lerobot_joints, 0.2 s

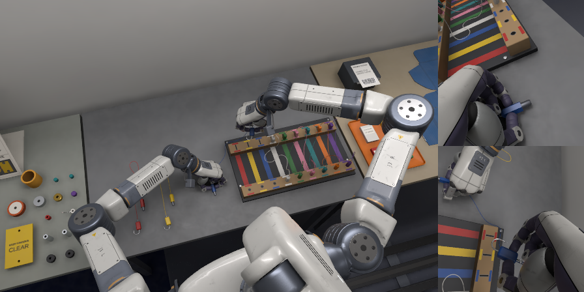R joints 103 53 -111 106 95 -55 -11, 523 -209 967, -7 -26 -96, 48 84 -26, 5, tips 19 32 106, 18 59 108, 7 45 66, -10 42 60, -22 41 54. L joints 61 21 -87 82 100 -59 -37, 432 -36 796, -30 5 -95, 6 100 3, 2, tips 18 -34 105, 18 -58 107, 7 -43 68, -9 -40 61, -21 -40 55. Torso joints 707. Base. Camera 44 86 1936, 43 -16 -89, -34 -94 0
{"right_j1.pos": 103.0, "right_j2.pos": 52.7, "right_j3.pos": -111.2, "right_j4.pos": 105.7, "right_j5.pos": 95.3, "right_j6.pos": -55.2, "right_j7.pos": -11.4, "right_grip.pos": 5, "right_thumb_x.pos": 18.9, "right_thumb_y.pos": 32.2, "right_thumb_z.pos": 106.5, "right_index_x.pos": 18.4, "right_index_y.pos": 59.3, "right_index_z.pos": 107.8, "right_middle_x.pos": 6.7, "right_middle_y.pos": 44.5, "right_middle_z.pos": 66.5, "right_ring_x.pos": -10.0, "right_ring_y.pos": 41.9, "right_ring_z.pos": 59.7, "right_little_x.pos": -21.7, "right_little_y.pos": 40.6, "right_little_z.pos": 54.2, "left_j1.pos": 60.7, "left_j2.pos": 21.1, "left_j3.pos": -87.0, "left_j4.pos": 82.3, "left_j5.pos": 99.6, "left_j6.pos": -58.8, "left_j7.pos": -37.5, "left_grip.pos": 2, "left_thumb_x.pos": 17.7, "left_thumb_y.pos": -34.2, "left_thumb_z.pos": 105.5, "left_index_x.pos": 18.4, "left_index_y.pos": -58.1, "left_index_z.pos": 106.9, "left_middle_x.pos": 6.7, "left_middle_y.pos": -43.5, "left_middle_z.pos": 68.5, "left_ring_x.pos": -9.5, "left_ring_y.pos": -39.8, "left_ring_z.pos": 61.0, "left_little_x.pos": -20.7, "left_little_y.pos": -39.8, "left_little_z.pos": 54.8, "t1.pos": 707.0, "forward.pos": 0.0, "left.pos": 0.0, "turn_left.pos": 0.0}

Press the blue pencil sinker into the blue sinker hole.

{"right_j1.pos": 103.0, "right_j2.pos": 52.7, "right_j3.pos": -111.2, "right_j4.pos": 105.6, "right_j5.pos": 95.4, "right_j6.pos": -55.2, "right_j7.pos": -11.4, "right_grip.pos": 2, "right_thumb_x.pos": 18.9, "right_thumb_y.pos": 32.9, "right_thumb_z.pos": 105.9, "right_index_x.pos": 18.3, "right_index_y.pos": 56.5, "right_index_z.pos": 106.7, "right_middle_x.pos": 6.7, "right_middle_y.pos": 44.5, "right_middle_z.pos": 66.6, "right_ring_x.pos": -10.0, "right_ring_y.pos": 41.9, "right_ring_z.pos": 59.8, "right_little_x.pos": -21.4, "right_little_y.pos": 40.6, "right_little_z.pos": 54.2, "left_j1.pos": 60.7, "left_j2.pos": 21.1, "left_j3.pos": -87.0, "left_j4.pos": 82.2, "left_j5.pos": 99.6, "left_j6.pos": -58.8, "left_j7.pos": -37.5, "left_grip.pos": 0, "left_thumb_x.pos": 18.0, "left_thumb_y.pos": -39.5, "left_thumb_z.pos": 103.5, "left_index_x.pos": 19.4, "left_index_y.pos": -52.3, "left_index_z.pos": 104.8, "left_middle_x.pos": 6.7, "left_middle_y.pos": -43.5, "left_middle_z.pos": 65.5, "left_ring_x.pos": -9.5, "left_ring_y.pos": -39.8, "left_ring_z.pos": 58.0, "left_little_x.pos": -20.7, "left_little_y.pos": -39.8, "left_little_z.pos": 52.8, "t1.pos": 706.9, "forward.pos": 0.0, "left.pos": -0.1, "turn_left.pos": 0.0}
